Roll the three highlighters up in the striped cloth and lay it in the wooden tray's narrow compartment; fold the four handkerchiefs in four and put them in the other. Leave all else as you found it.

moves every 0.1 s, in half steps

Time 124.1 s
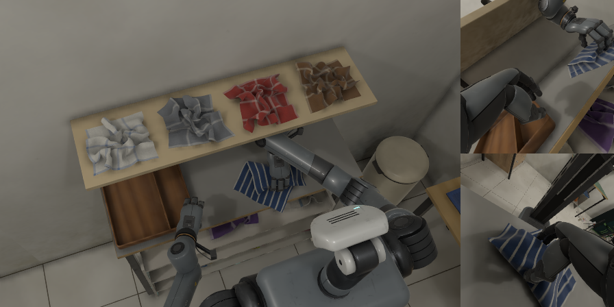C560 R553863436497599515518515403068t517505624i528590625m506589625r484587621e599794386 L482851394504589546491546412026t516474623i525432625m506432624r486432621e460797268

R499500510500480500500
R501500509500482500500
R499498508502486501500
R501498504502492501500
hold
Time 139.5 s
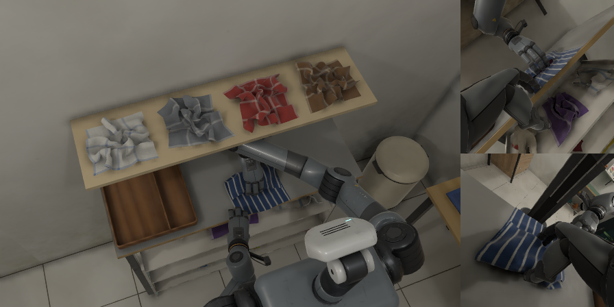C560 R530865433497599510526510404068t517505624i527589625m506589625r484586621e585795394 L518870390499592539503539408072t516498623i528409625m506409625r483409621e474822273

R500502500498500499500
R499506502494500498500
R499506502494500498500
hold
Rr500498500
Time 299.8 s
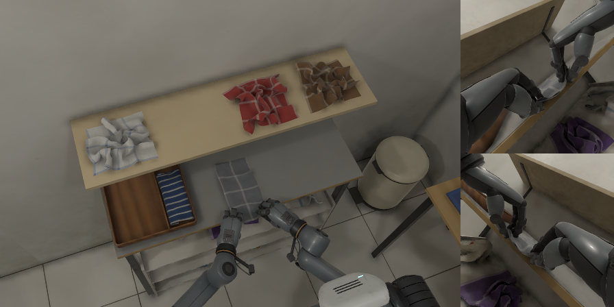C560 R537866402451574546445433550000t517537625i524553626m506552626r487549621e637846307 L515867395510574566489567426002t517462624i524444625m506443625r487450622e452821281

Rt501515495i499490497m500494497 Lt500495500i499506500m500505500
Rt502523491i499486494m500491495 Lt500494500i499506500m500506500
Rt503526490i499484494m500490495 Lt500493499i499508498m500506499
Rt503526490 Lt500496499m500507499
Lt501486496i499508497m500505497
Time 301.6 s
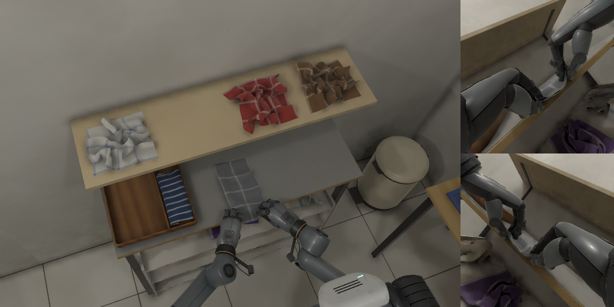C560 R537867402451574546445433550000t516537625i524551625m506552626r487548621e637846307 L515868396511571569489570430002t517463623i524444624m506444624r487445621e453823281

L501506503507500498500t500510499i501491500m500492500r499491500
L501506504505500498500t500506500i500496501m500496500r500495500
L501506504504500499500t500509501i501493501m500492501r499491500
L503506503506500500500t500504501i500496500m500495500r500495500
L503506503509500499500t500508501i501492500m500491500r499491500
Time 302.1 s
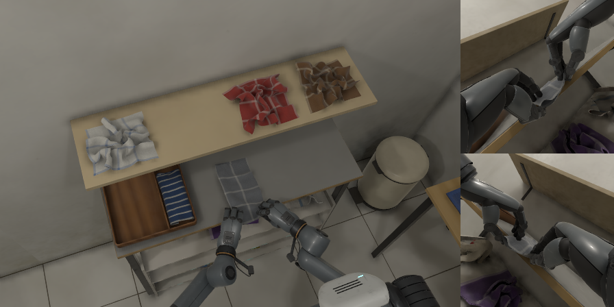C560 R537867402451574546445433550000t516537625i524551625m506552626r487548621e637846307 L515870397511567574490574434023t517473623i525434624m506434625r486434621e455824283

L501506503509500499500t500502500i500498500m500497500r500498500
L501506503507500498500t500506500i501494500m500493500r499494500
L503506503504500499500t500502500i500498500m500498500r500498500
L509502505503500499500t500507500i501493500m500493500r499493500
L513502507t500503500i500498500m500498500r500498500
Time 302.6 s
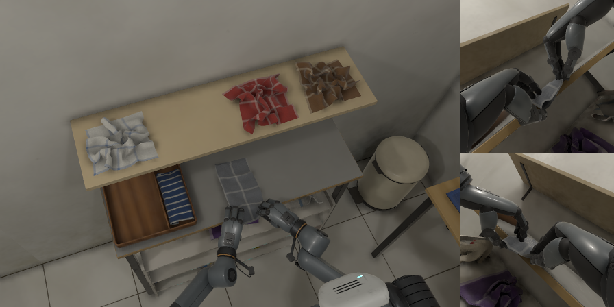C560 R537867402451574546445433550000t516537625i524551625m506552626r487548621e637846307 L516871398512562577491578438036t517479623i526427624m506427624r485427621e456825285

L513500507500502500500t500503500i500497500m500498500r500498500
L511498504t500498500i500502500m500503500r500502500
L508496503497502501500t500492499i500503500m500501500r500505500
L503496499496502501500t501485497i499507499m500503499
L499494497493502502500t502480495i499510498m500505498r500504500
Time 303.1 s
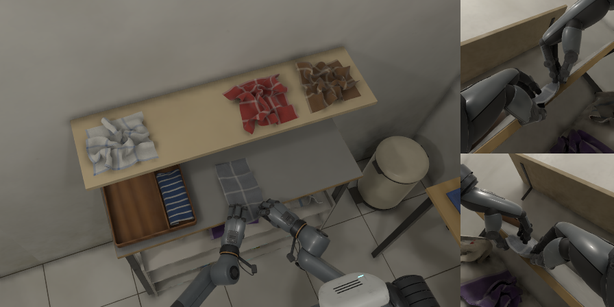C560 R537867402451574546445433550000t516537625i524551625m506552626r487548621e637846307 L519871399513564576489577437031t517475623i526428624m506427624r485429621e457826285

L499492497491500501500t501486497i499507499m500504499r500503500
L499492497493500502500t500497500i500501500m500502500r500503500
L501490498496500501500i500499501m500501501r500503500
L499488496496500501500t500497500i500500501m500502501r500503500
L498490495496500501500t500494499i500502500r500503500
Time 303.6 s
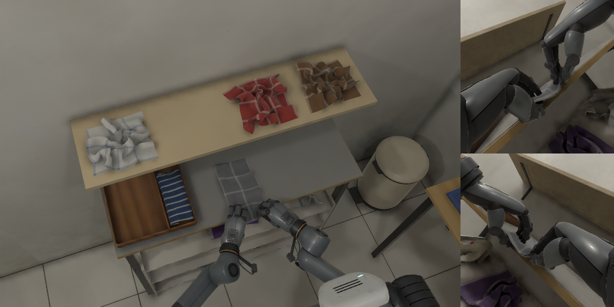C560 R537867402451574546445433550000t516537625i524551625m506552626r487548621e637846307 L519869398513568572488573433020t518469622i525434624m506431624r486433621e456825284

L498494495493500502500t500497500i500501500m500502500r500503500
L499496496i500501500r500503500
L499496496496500501500t499500500i500501500m500502500
L499496496496500501500t500498500i500502500m500502500r500502500
L499496496496500501500i500502500m500502500
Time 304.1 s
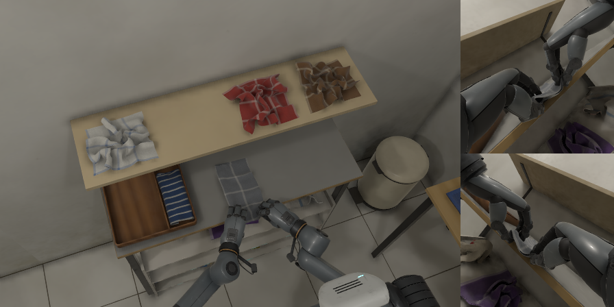C560 R537867402451574546445433550000t516537625i524551625m506552626r487548621e637846307 L518867396512572568488569429014t518465622i525436624m506434624r486437621e455824282

L499496496493500502500t500497500i500502500m500502500
Li500503500m500502500r500502500
L501496498497500501500t500497500m500502500
Li500503499r500502500
Lt500497499i500503499m500502499r500502500
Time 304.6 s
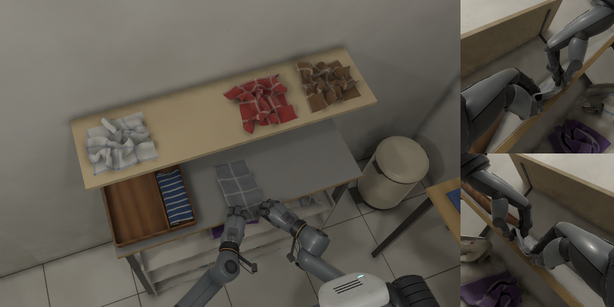C560 R537867402451574546445433550000t516537625i524551625m506552626r487548621e637846307 L518867396511575566487567427008t518462622i525438624m506436624r486439621e454823282

Lm500502499r500502500
Lm500502500r500502500
hold
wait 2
Le507508492
Le521524478
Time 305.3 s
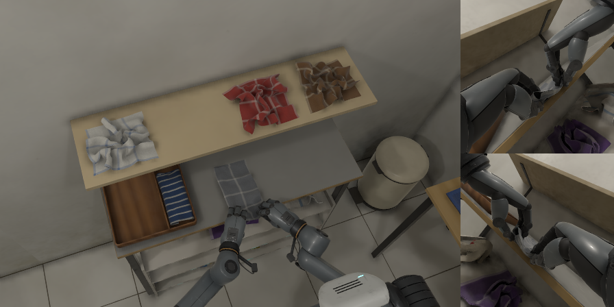C560 R537867402451574546445433550000t516537625i524551625m506552626r487548621e637846307 L518867396511575566487567427005t518461621i525439624m506438624r486442621e455824281

L502500501i500502500e530534468
L503500499e535536468
R502494501 L501494498t500498500i500502500m500501500e527526471
R502478501 L498476499501498498500r500501500e507508486
R502458501497498501500 L498456499i500502499
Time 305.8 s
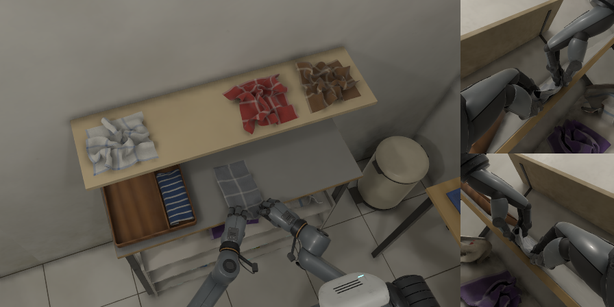C560 R537864402451574546445433550000t516537625i524551625m506552626r487548621e638846307 L518865396511575566488567426004t518460621i525440624m506439624r486442621e461831274

R502438501 L500436500500496500500t500498500i500503499m500501500
R501424503499496502500 L500424500r500501500
R497420501 L496420499502496501500m500501500
R493420502502496501500e527480556 L492420499t500497499i500503500m500501500r500501500e467462514
R489420500502496501500 L487418500503496499500e465456515
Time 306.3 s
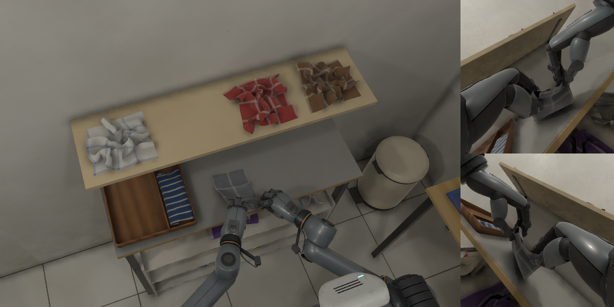C560 R536845402449574544444433549000t516538625i524551625m506552626r487548621e646842320 L517845395509574567490567427003t518460622i525441624m506440624r487443621e453822278

R485422501502496501500 L483420500503496499500r500501500
R481420500501494503500 L482422498502496501500t500497499i500503499m500502500r500501500
R480420497501494503500 L478420496504496501500
R477422494501494503500 L475422493504496499500i500503499r500501500
R470426489503494503500 L470426489504496499500t500497499e472446490
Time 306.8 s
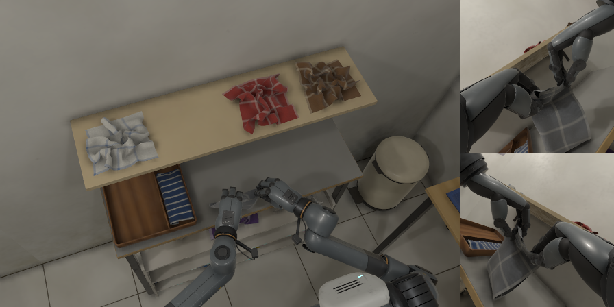C560 R531823401445572542443431545000t516538625i524551625m506552626r487548621e647838336 L511823395507572569493569428001t517459622i525442624m506442624r487445621e445811279

R461432484504494501500 L459432485504496499500e472440477
R452440481501494503500 L448440479503494499500
R445446476501494503500 L441448475503494499500
R437454474503494503500 L437454474504496499500
R433468472 L432464472504496501500
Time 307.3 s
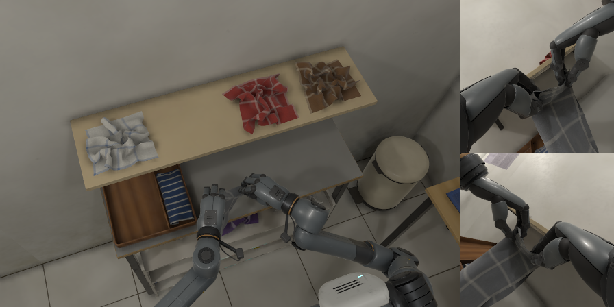C560 R517807395441570540443429540000t516538625i524551625m506551626r487548621e634837348 L497807389505570571496571430001t517459622i525442624m506442624r487445621e439794267

R430480471502496501500 L426476470502494501500
R427490468500494500500 L426490470
R427498468500494500500 L426498470501496498500e517476428
R427502468500496500500 L424502469500494500500t501495499i500504499
R427502468500496500500e437496505 L425504467500494500500t500497499i500503499
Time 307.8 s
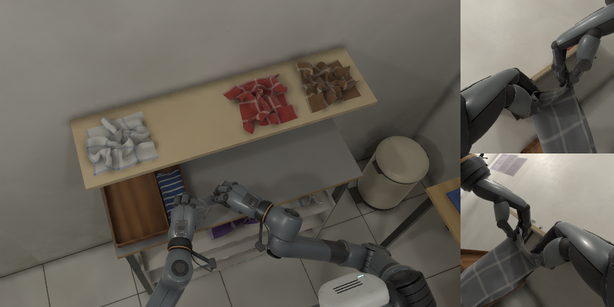C560 R497805387440570538441429538000t516538625i524551625m506551626r487548621e615838351 L478805381502570571499571430000t517459622i525442624m506442624r487445621e442784248

R425504467500496500500e439492506 L425504467t501495499i500504499
R427504468500496500500e447482519 L422504468500496500500t501493498i500505498m500502499r500501500
R427506468500496500500e452470534 L424504469500496500500t501491497i499506498m500503499
R426508470500496500500e454462541 L426506470500496500500t501490496i499508498m500504499
R426508470498496499500e452456538 L426508470500496500500t502488495i499509497m500503499
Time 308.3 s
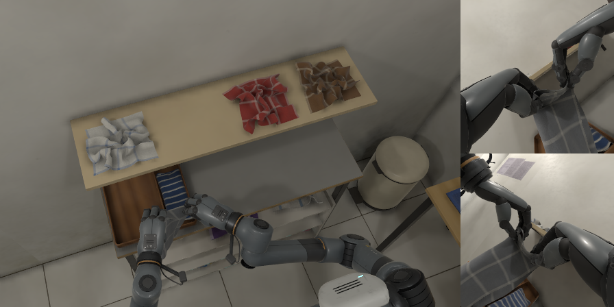C560 R476806378438570536440429536000t516538625i524551625m506551626r487548621e599832358 L457806372499570571501571430000t517457622i524442624m506444624r487446621e451791233

R427510472e449454535 L424510469r500501500
R429516473e445464517 L425516471t501490496i499508497
R430526475499498497500 L430524477498498499500
R435540479 L435538481t502488495i499509497m500503499
R445554487 L445552487497500501500
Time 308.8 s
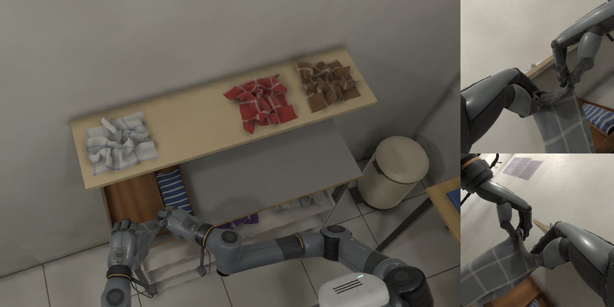C560 R456812371439571534438430535000t516538625i524551625m506551626r487548621e585824360 L437812365498571570502570429000t517457622i524443624m506444624r487447621e456798229

R461564497499500497500e478504479 L461564497497500501500
R473572510497500497500e489492500 L474568512496500501500t502486494i499510496
R481572529497500497500e496488511 L483568530494500500500t502488496i499509497
R485566548497500497500e496492505 L485564543t502487495
R483558555497500497500e490486509 L483556555496500501500i499510496
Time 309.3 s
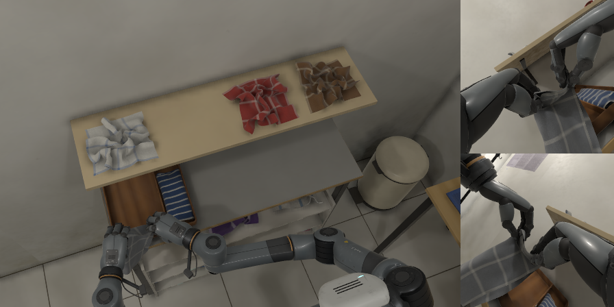C560 R448831376441574533436432537000t516538625i524551625m506551626r487548621e581823358 L429831370499574568502568426000t517457622i524442625m506444624r487447621e456809237

R479546560e484470520 L480544563t502486494i499511496m500504498r500501500
R478536569e479458524 L476532568
R479524567e476456521 L479522565
R483512553e476462515 L483510553
R489504536e484474509 L488504534
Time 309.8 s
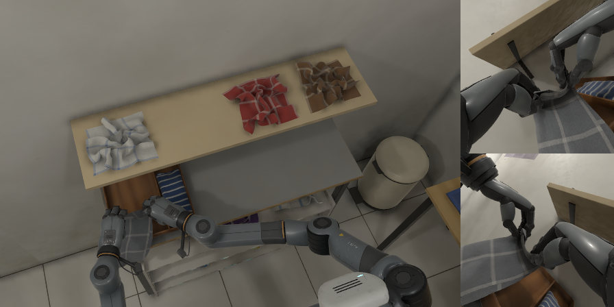C560 R442839393442574533436433537000t516538625i524551625m506551626r487548621e575813363 L423839387499575567502567425000t517457622i524442625m506444624r487448621e451815255

R497500516 L495498515
L499498502t501490496i499509497m500503499
Lt501496499i500505498m500501500
hold
hold
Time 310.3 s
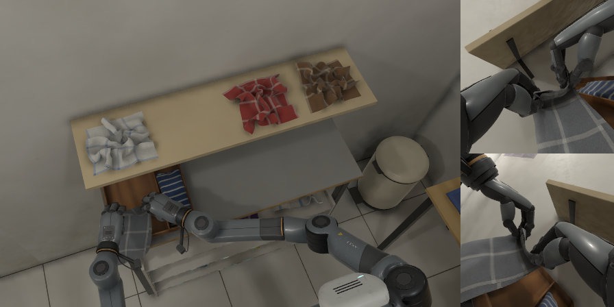C560 R442839395441574533436433537000t516538625i524551625m506551626r487548621e574812363 L422839389498574567502567426000t517457622i524442624m506444624r487448621e450815257

R500500500
hold
hold
R504488495 L503494492
R508476488501502498500 L504488482
R511460481503502499500 L507480473502502501500
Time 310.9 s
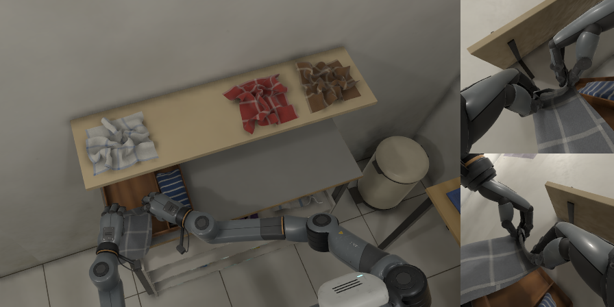C560 R442837394442574533436433538000t516538625i524551625m506551626r487548621e575811365 L423838387498575567502567426000t517457622i524442624m506444624r487448621e450814255

R515450476502502501500 L510472465
R516446472502504501500 L511470464
R516448472e512482519 L510468465503502499500t501495498i500506498
R515448469502502501500e510480519 L508466465t501493497i499507498m500502499
R513450469 L509466463t501491497i499508498m500503499
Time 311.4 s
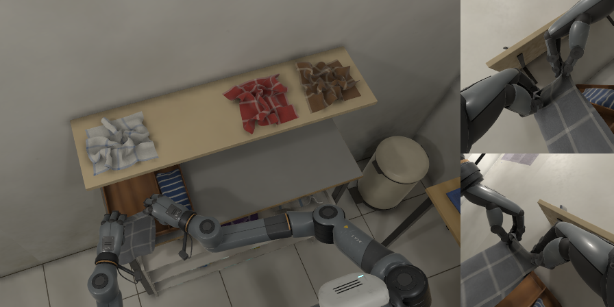C560 R446823386442574536437432538000t516538625i524551625m506551626r487548621e579807370 L426830378500573568501568427000t517457622i524442624m506444624r487448621e451809245

R513450469 L508462465502500501500t501489496i499509497
R514450467 L508460465t501487495i499511496m500504498
R515452465501500503500 L510458465t502485494i499512495r500501500
R515454465e504488508 L509456467503500499500m500505498
R513462471e502488507 L507462475
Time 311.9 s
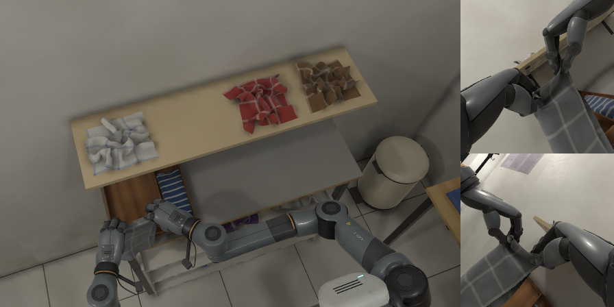C560 R450810377441573536438431538000t516538625i524551625m506551626r487548621e580805372 L429818368500572569500569428000t518456622i525442625m506444624r487448621e453802235

R510472478e499492504 L502472482
Re499496502 L499486491
R503496499
hold
hold
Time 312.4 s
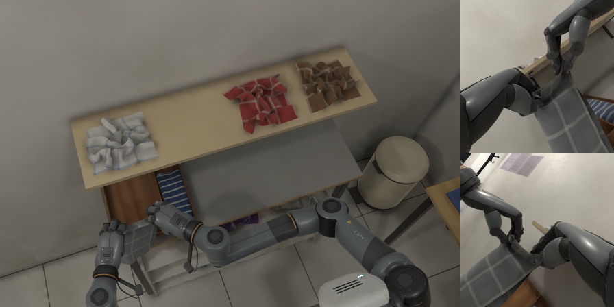C560 R451807374441573536438431538000t516538625i524551625m506551626r487548621e580803373 L430814366500572570500570428000t518456622i525441625m506444624r487449621e454799232

hold
hold
R500500500
hold
hold
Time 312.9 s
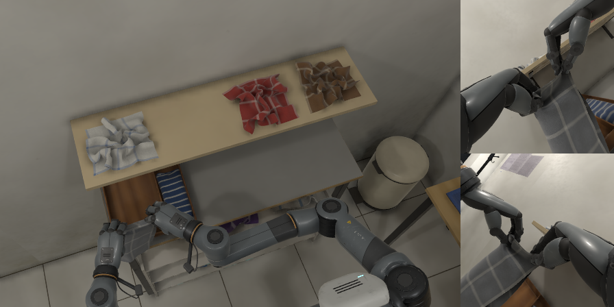C560 R451807374441573536438431538000t516538625i524551625m506551626r487548621e580803373 L430814366500572570500570428000t518456622i525441625m506444624r487449621e454799232

hold
hold
hold
hold
hold
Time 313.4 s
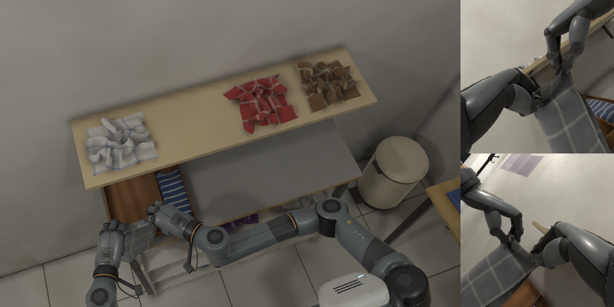C560 R451807374441573536438431538000t516538625i524551625m506551626r487548621e580803373 L430814366500572570500570428000t518456622i525441625m506444624r487449621e454799232

hold
hold
hold
hold
hold
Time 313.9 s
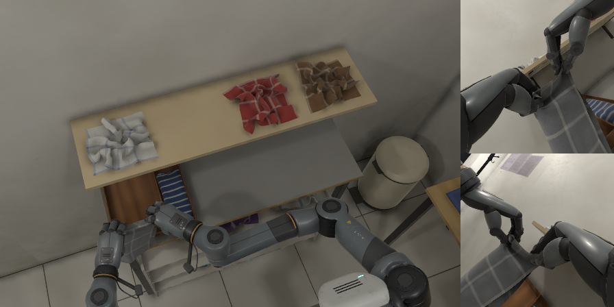C560 R451807374441573536438431538000t516538625i524551625m506551626r487548621e580803373 L430814366500572570500570428000t518456622i525441625m506444624r487449621e454799232

R506506500 L505510498
R511516500 L513522498
R516526502 L519536500497498501500
R518536502 L523546502
R514542503500502500500e516520497 L520552503497500501500t501488495i499512496m500504498
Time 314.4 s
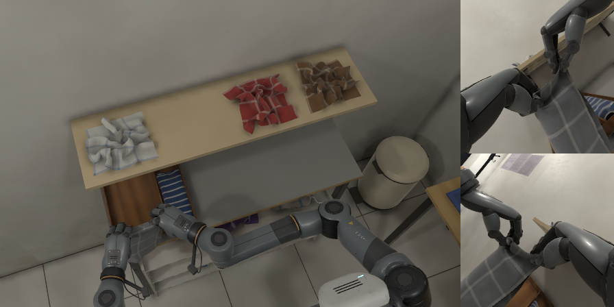C560 R454812374441573536438431538000t516538625i524551625m506551626r487548621e583807372 L434821366499572569501569428000t518456622i525442625m506444624r487449621e456803232

R509548505e512518496 L513554507497500501500t501486494i499513496m500505498
R499550515498500499500e508516494 L502552511t501489495i499511496m500504498
R494548523e503514492 L496548518498500499500t500494498i499508498m500502499
R489542530499500497500e498508493 L492542523t500496499i499507498
R488540534e496506494 L491538526497500501500
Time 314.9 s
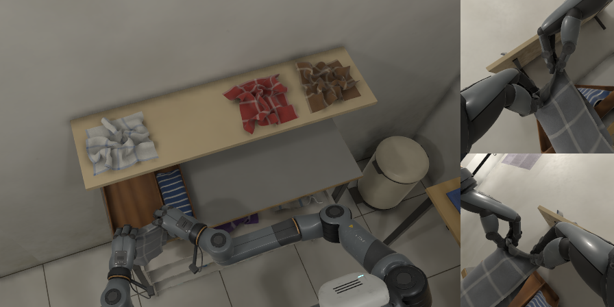C560 R453825379442573536438432539000t516538625i524551625m506551626r487548621e584811371 L434835370499573568501568427000t517457622i524442625m506444624r487449621e458812237

R487536538e493504495 L489532530497500501500r500501500
R485530543 L488526534
R484524545 L487520538t500495498
R483522547 L484516539
R483518549 L483512541
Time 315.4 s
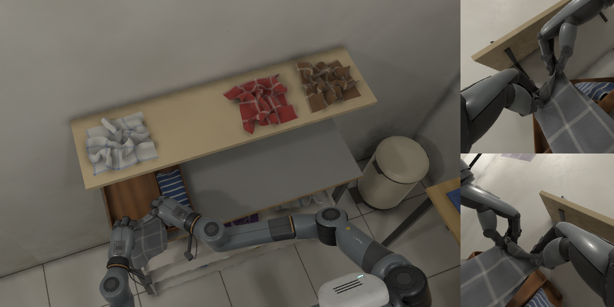C560 R449833391443574536437432539000t516538625i524551625m506551626r487548621e581812369 L431842379499574567501567426000t517457622i524442625m506444624r487450621e455817247

R481514546 L483510541
R484508539 L485506535t501493497i499508497m500503499
R490502528 L489500526t501491497i499509497
R497500516500500500500e493488502 L496498511t501493497i499508497
Re497490503 L499498502t500495498i499507497m500502499
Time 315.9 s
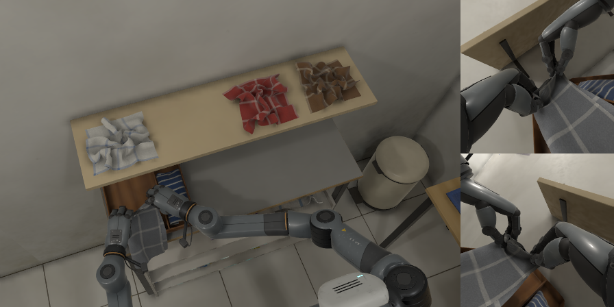C560 R445835400443574536437433539000t516538625i524551625m506551626r487548621e577810367 L427843387499574567501567426000t517457622i524442625m506445624r487450621e453818255

Li499507498
R501500498
hold
hold
hold
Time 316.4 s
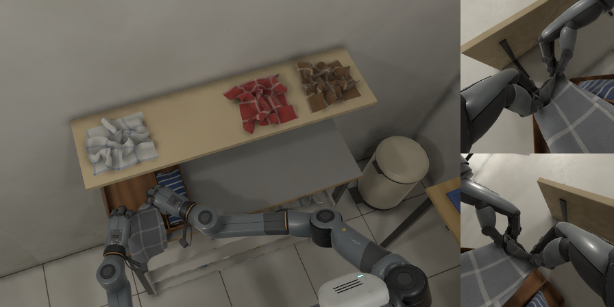C560 R445835400443574536437432539000t516538625i524551625m506551626r487548621e577810367 L427843387499574567501567426000t517457622i524443625m506445624r487450621e453818255

hold
hold
B504500500
B516500500
B531500500
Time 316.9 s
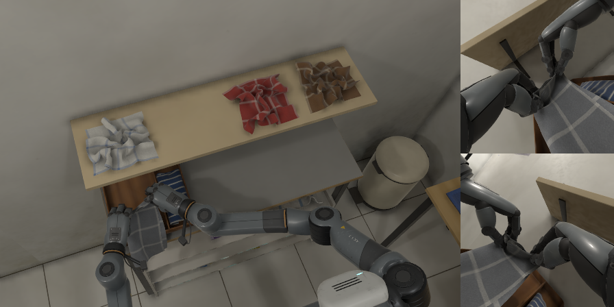C560 R444834403442573536437432538000t516538625i524551625m506551626r487548621e576810370 L426842390499574568501568426000t517457622i524443625m506445624r487450621e452818258

B544500499
B551500499
B552500499
B545500500
B532500500
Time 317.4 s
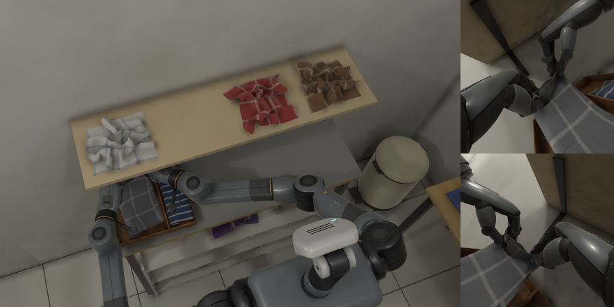C560 R435836429443574535437433539000t516538625i524551625m506551626r487548621e567810394 L417844417499574567501567426000t517457622i524443625m506445624r487450621e443818282

B516500500
hold
hold
hold
L499502502
